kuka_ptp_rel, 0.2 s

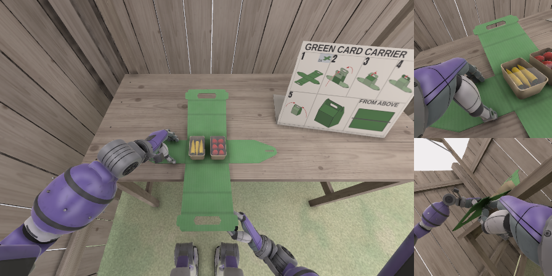R joints -9 19 -18 81 -30 69 95, 174 -35 764, 0 100 -1, 91 1 41, 0, tips 33 78 94, 29 110 122, 5 40 64, -9 38 59. L joints 24 41 -27 127 18 -60 53, 421 124 817, 6 -34 -94, -100 -2 -6, 76, tips 17 -2 125, 21 -90 126, 4 -97 125, -12 -96 121. Torso joints 438. Base. Head 0 57. Camera 153 0 1308, 55 0 -84, 0 -100 0

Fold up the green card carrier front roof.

R: PTP_REL {A1 -4.66, A2 1.97, A3 -0.26, A4 12.35, A5 -1.93, A6 -9.86, A7 4.04}
L: PTP_REL {A1 0.03, A2 0.05, A3 0.05, A4 0.11, A5 0.04, A6 -0.07, A7 0.02}
L: GRIP(60.8)
